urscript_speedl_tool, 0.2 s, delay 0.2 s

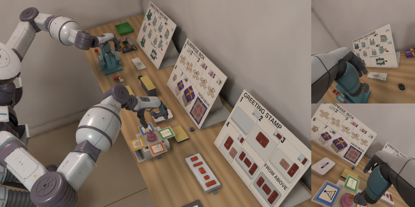R -123 998 1075, 15 99 2, 94 -15 31, 53, tips 21 6 153, 22 104 155, 9 55 92. L -355 969 1660, 23 94 25, -43 33 -84, 29, tips 20 -28 153, 33 -76 155, 10 -78 156. Camera 2011, -8 64 76, 99 12 0

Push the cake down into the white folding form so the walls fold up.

speedl(in_tool([0.000, 0.050, 0.093, -0.13, 0.02, -0.04]), a=5) # right
rq_move(90) # right
set_thumb([-0.004, -0.045, -0.005]) # right
set_index([-0.001, 0.031, 0.000]) # right
set_middle([0.000, 0.000, 0.000]) # right
speedl(in_tool([0.000, 0.000, 0.000, 0.00, 0.00, 0.00]), a=5) # left
rq_move(193) # left
set_thumb([0.000, 0.000, 0.000]) # left
set_index([0.000, 0.000, 0.000]) # left
set_middle([0.000, 0.000, 0.000]) # left
